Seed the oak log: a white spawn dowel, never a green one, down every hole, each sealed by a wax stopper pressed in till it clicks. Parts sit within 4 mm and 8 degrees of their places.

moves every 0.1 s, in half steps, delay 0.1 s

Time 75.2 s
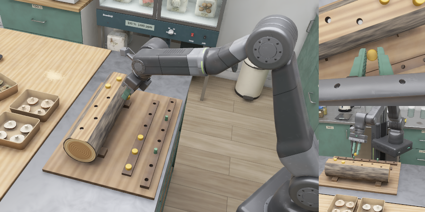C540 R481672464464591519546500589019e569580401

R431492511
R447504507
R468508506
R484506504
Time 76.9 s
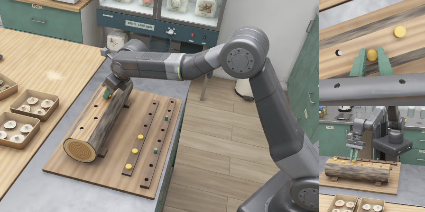C540 R468677467461590520546500589019e559588404

hold
hold
R502520499
R502508499
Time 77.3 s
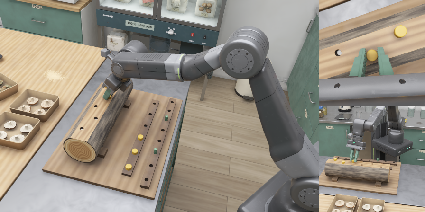C540 R468678467461590520546500589019e559588404

R502500499
R502494499
R502492499500500500500
hold
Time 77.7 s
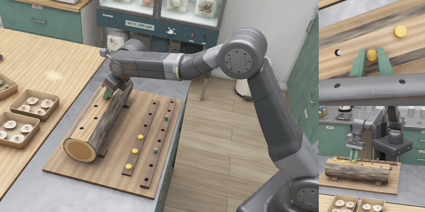C540 R468678467463591519546500589019e559588404

hold
R502492499500500500515
hold
R502492499501500502500
hold
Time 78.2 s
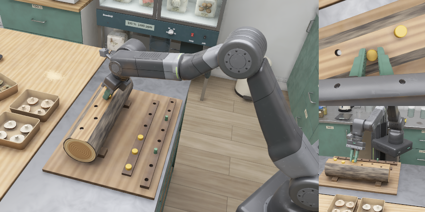C540 R468678467463591519546500589019e559588404

hold
hold
R501496497500500500504
R503482497
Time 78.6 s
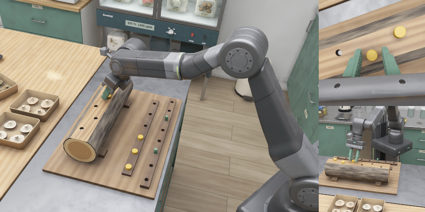C540 R468677467463591519546500589038e559588404

R507460495500498500500
R511440494
R522430485500496500500
R540428470500496500500
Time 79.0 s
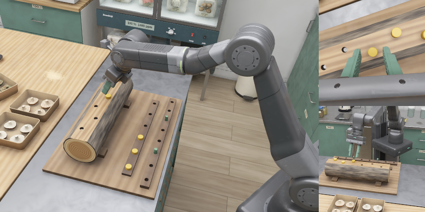C540 R470667466462591519545500589038e562585403

R558454455500496500500
R569496446500496500500
R571536445499496498500
R564560450499496498500
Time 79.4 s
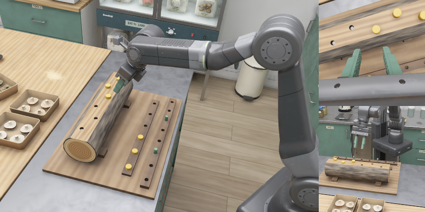C540 R482662456462591518542500591038e574576396

R556576457500496500500
R552582461500496500500
R547586465500496500500
R539590468500496500500
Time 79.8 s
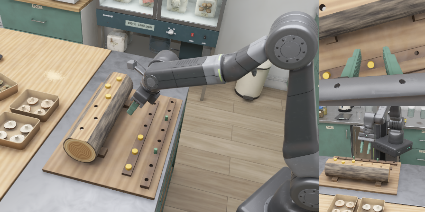C540 R494678447461591517539500592038e579572393

R533584475
R524570480499498498500
R518552487
R510532492500498500500
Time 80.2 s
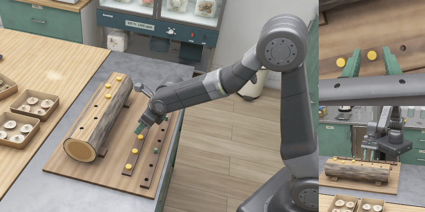C540 R500695442462591516538500593038e575575394

R507518495
hold
hold
hold
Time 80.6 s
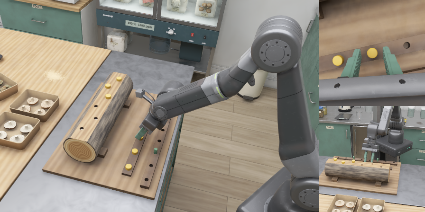C540 R501699441462591515537500593038e572576394

hold
R498510501
R496522501
R498524501
R502516499
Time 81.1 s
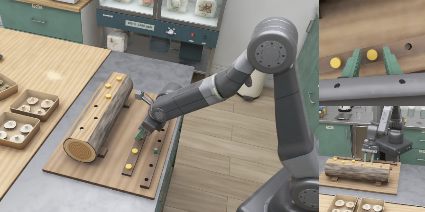C540 R500702442462591515537500593038e571577395

hold
hold
R501498497500500500462
hold
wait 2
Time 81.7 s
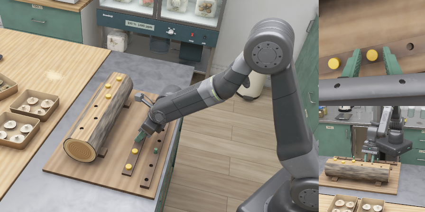C540 R500703442462591515537500593038e569578396

hold
hold
hold
R502490499
R500478500
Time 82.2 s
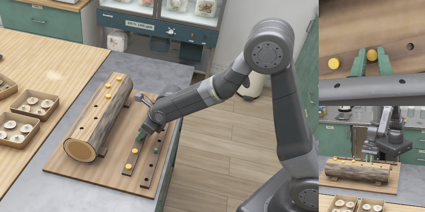C540 R500703442462591515537500593019e569578396

R496456501
R488440502
R472424506
R457418512
